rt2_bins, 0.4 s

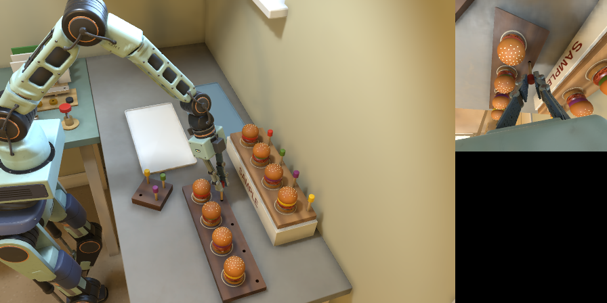R 584 -79 104, 25 -24 -94, 70 71 1, 16. Base. Camera 426 -918 1044, 15 71 -69, 99 -16 4

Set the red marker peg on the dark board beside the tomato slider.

0 129 128 120 128 128 128 236 128 128 128
